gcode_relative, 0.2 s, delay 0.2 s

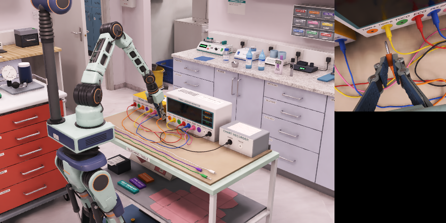R 570 70 107, 35 0 -94, -1 -100 -1, 12. Base. Camera -983 -1633 1036, 64 68 -36, 73 -69 0

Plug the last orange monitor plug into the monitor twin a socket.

G91 G1 X9.5 Y2.4 Z-11.5 A0.0 B0.0 C0.0 S0.0
